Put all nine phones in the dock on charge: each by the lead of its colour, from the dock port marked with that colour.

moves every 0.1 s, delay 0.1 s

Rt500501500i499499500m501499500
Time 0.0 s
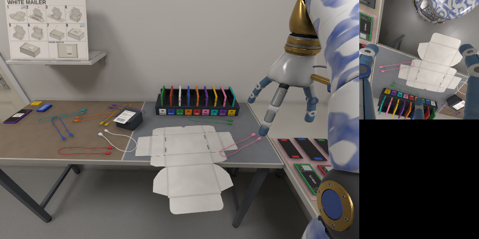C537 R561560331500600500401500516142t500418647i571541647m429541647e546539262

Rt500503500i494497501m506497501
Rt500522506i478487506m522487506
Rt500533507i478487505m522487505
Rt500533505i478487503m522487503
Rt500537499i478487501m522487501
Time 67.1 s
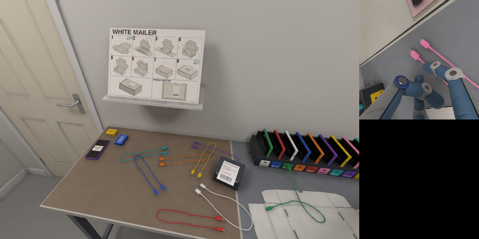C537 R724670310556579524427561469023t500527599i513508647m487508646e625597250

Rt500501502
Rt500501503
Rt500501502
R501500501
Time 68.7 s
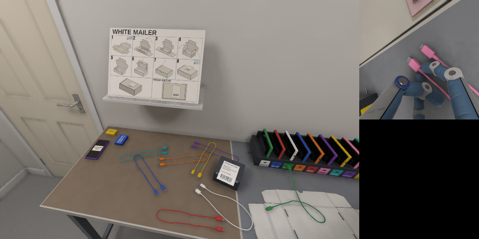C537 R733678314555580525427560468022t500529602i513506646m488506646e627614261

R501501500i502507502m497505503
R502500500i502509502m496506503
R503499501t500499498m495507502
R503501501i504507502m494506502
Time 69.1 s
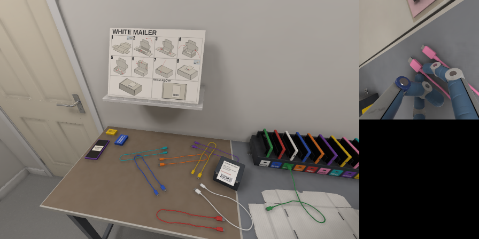C537 R734678314555580525427560468024t500529602i512511647m487509648e627615262

R501504501
hold
hold
R500505501i502494501m501496499
Ri503491500m502494498
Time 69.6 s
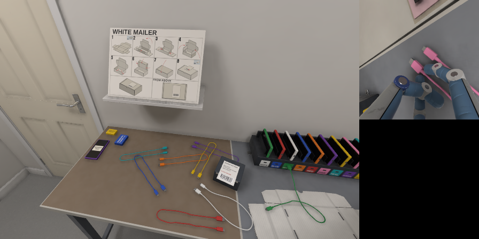C537 R734678314555580525427560468024t500528601i512510646m486509647e627616263

Rt500500501i498491500m504494500
R500501500t500501502i490493494m511494494
Ri489496494m513497494
hold
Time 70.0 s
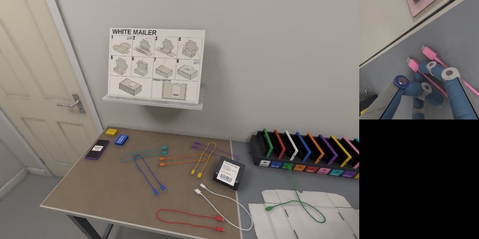C537 R734679314555580525427560468012t500528602i508500643m494502643e627616263

Rt500499498
hold
Rt500499498i495501498
Ri494500497
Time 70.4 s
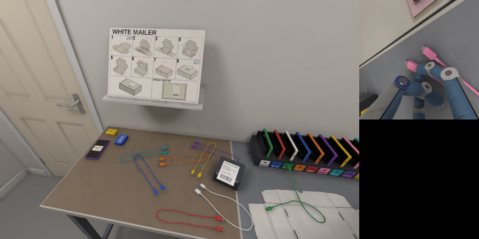C537 R734679314555580525427560468011t500528600i508499643m495502643e627616263

hold
hold
Rt500501501
Rt500501502
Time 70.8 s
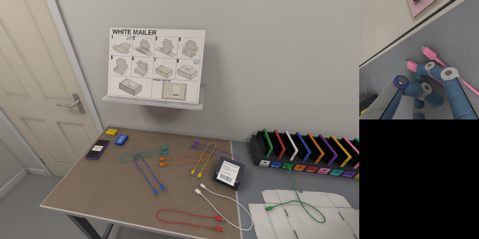C537 R734679314555580525427560468012t500528601i508499643m495502643e627616263

hold
Rt500499498i504501499m497503499
Rt500499498i506502500m495504500
Rt500499498i505503500m495503500
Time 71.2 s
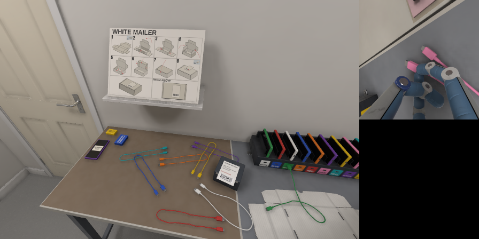C537 R734679314555580525427560468014t500528600i510499642m493504642e627616263

Rt500500499i506507504m493504504
Ri502506504
Ri500505503m497502503
Rt500500501m498501502
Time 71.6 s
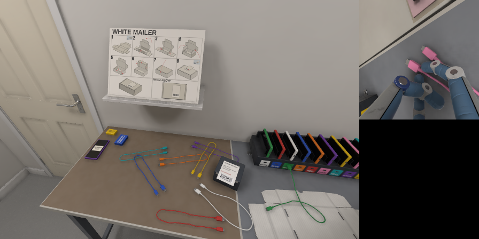C537 R734679314555580525427560468022t500528599i514506646m488507645e627616263

Rt500500502i499502501m498501503
Ri499503501
Rt500501502i500504502m498502503
Ri500505502m496504502
Rt500500498m496505502
Rt500499498i502505501m495506501
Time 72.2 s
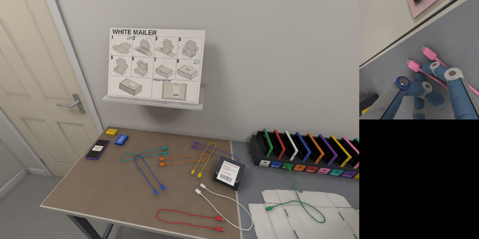C537 R734678314555580525427561468023t500528600i513508647m486508647e627616263

hold
R499500501
R499495500
R497488499i500498500m502499500
R494481497t500500501i500496499m503496499
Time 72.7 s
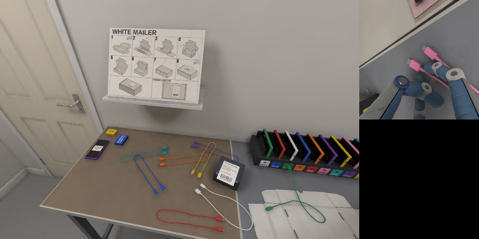C537 R733676314555580525427560468027t500528600i514510647m484511648e627614261

R486480494500500499500i499497499m503496499
R480485492t500501502
R482494492500499499500t500501502
R488500494
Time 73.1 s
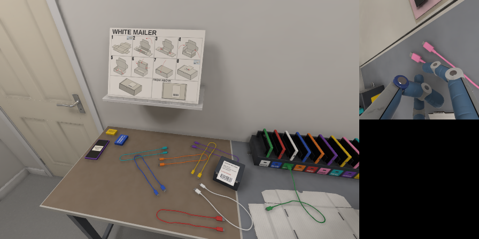C537 R727670311557579525428562468023t500528602i514507646m487507647e626600252

R494502497
hold
hold
hold
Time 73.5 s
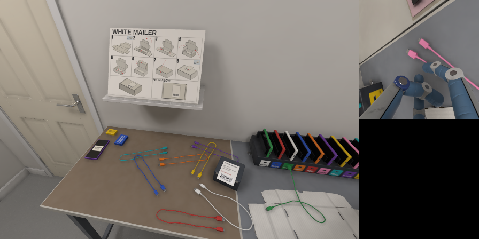C537 R725670310556579525428562467023t500529602i514508646m487507647e625598250

R503501501501498499500
R507503502502495498500
R512505503503491496500
R516507504503489495500
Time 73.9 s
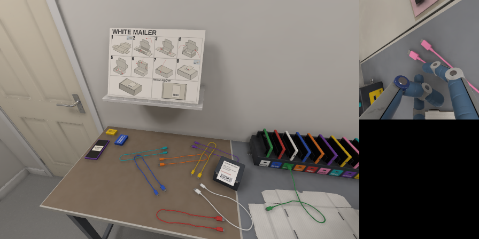C537 R728671311556576531433564464023t500529602i514508646m487507647e626603249

R515509504503490495500m500501500
R512511503503492496500
R507509501
R503508501
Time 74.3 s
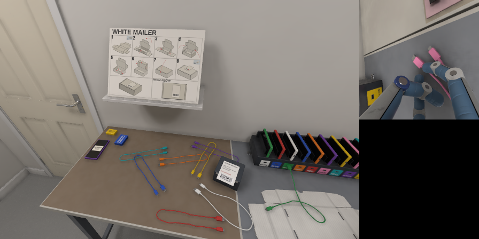C537 R733676313556572540440569459023t500529602i514508646m487508647e628614249

R502508502500500499500
R502509502
R502506501
Ri500501501
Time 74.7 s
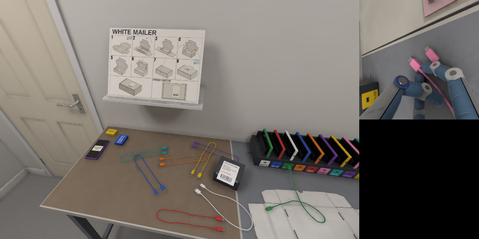C537 R734678313557572540441570459022t500529602i513507646m487507646e628616250

Ri501502501m499501501
Ri502504502m498503502
Rt500500499i503505503
Rt500499498i505506503m497505502
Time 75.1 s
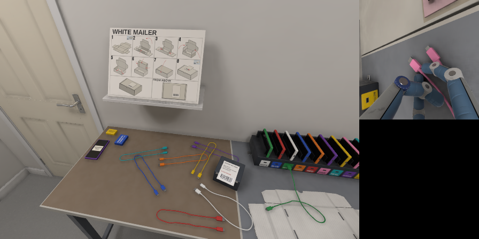C537 R734678313557572540441570459022t500529602i512507646m487507646e628617250

R501500502i506507503m497506503
R503499502t500499500i507508503m496507503
R502501502t500500501i507507502
R501505501
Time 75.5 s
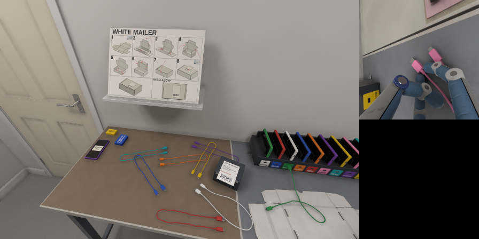C537 R735677314557572540441570459026t500528601i515510648m486510648e628617251

hold
Rt500500501i498497499m500497498
Ri496495499m500496498
Ri495494499m501496497
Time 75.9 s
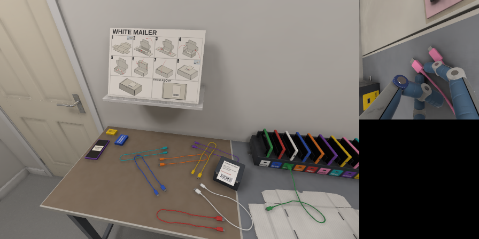C537 R735678314557572540441570459022t500528602i514507646m487507646e628618252

Ri495497500
Ri497500501m500501500
Ri500504502m499502502
Ri496501501m509497498
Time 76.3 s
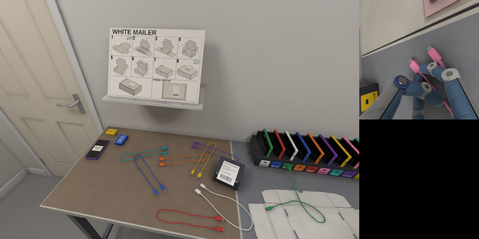C537 R735679314557572540441570459019t500528603i510504646m487505645e628618252

Rt500500497i488496493m510497497
Rm510497496
Rm510496494
Rt500499499m512497494
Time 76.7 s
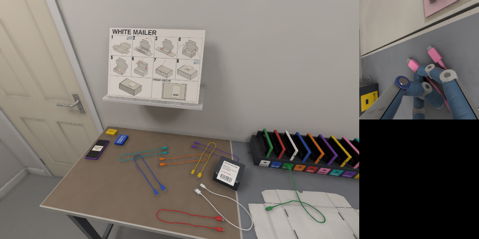C537 R735679314557572540441569459011t500528600i505502644m492503644e628618252

hold
Rm510498494
Rt500501501i491500496m510499495
hold
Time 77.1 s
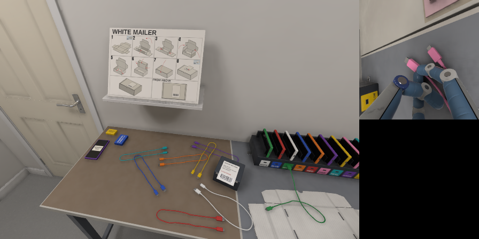C537 R735679314557572540441569459010t500527599i506501644m494502643e628618252

hold
hold
R500497500t500499499
R500494500
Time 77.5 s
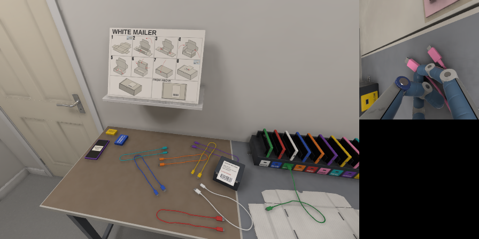C537 R735678314557572540441569459011t500528600i506501644m494502644e628618252

R500490500
R500488500
R500489500
R500491500
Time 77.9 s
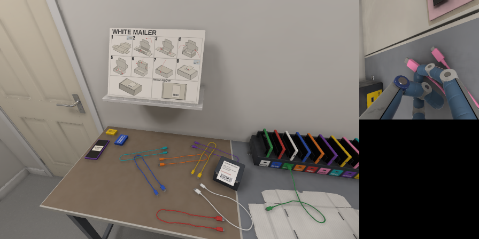C537 R735674314557572540441570459011t500527599i506501644m494502644e628615252

R500495500
hold
hold
hold
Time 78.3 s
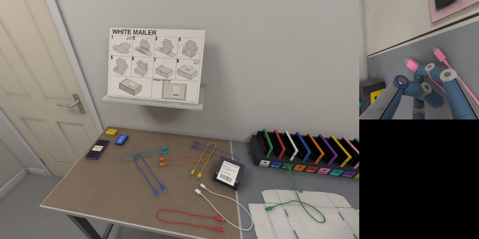C537 R735673314557572540441569459010t500527599i506501644m494502644e628615251

hold
hold
hold
hold
R500498500
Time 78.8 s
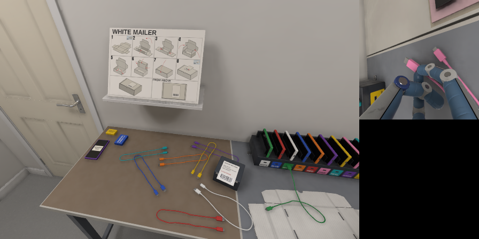C537 R735673314557572540441569459011t500527599i506501644m494502644e628615251

R500495500
R500490500
R500485500
R500478500
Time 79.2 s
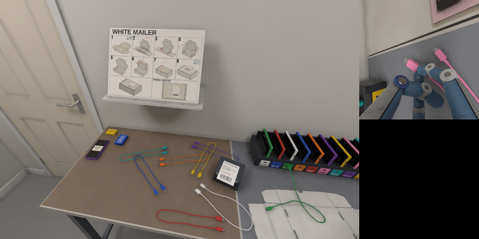C537 R735670314557572540441569459011t500527599i506501644m494502644e628613251

R499471499
R496465499500499500500
R493461498501498499500
R488456496502498499500
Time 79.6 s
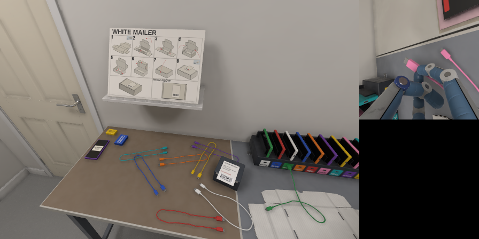C537 R734657314557572541442570458010t500527599i506501644m494502644e626604249

R483453494502497498500
R478450494503496498500
R477449494503496498500
R477448493503496497500
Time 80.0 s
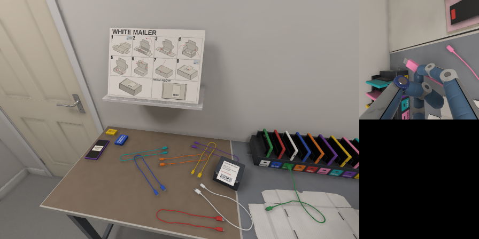C537 R725634311557568546446574459011t500527599i506501644m494502644e621590237

R476449493503496497500
R476449493503496498500
R477449493503496498500
R477449493503495498500
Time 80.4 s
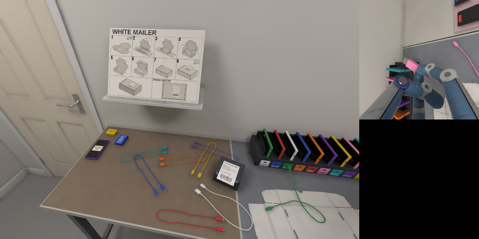C537 R716614308558564551451577459010t500527599i506501644m494502644e613578228

R477448493503495497500
R476448493504496497500
R477449493504496498500
R477449493503496498500
